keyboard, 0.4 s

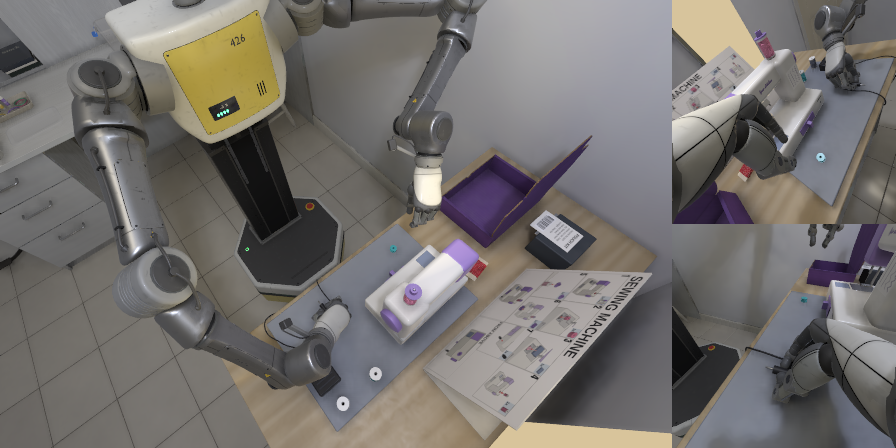R -100 884 244, -32 87 39, 78 0 62, 0, tips 18 38 122, 19 61 124, 7 47 78, -11 44 69. L 144 734 441, -14 99 -2, -9 1 100, 13, tips 15 -30 134, 16 -71 135, 7 -46 80, -10 -43 71. Base. Camera 901, -7 86 50, 100 8 0

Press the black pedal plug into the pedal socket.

R> d4 r15 w2 e7 j1 x1 thumb 4 28 -17 index 6 -25 -21 middle 0 0 -4 ring 0 0 -4 L> x1
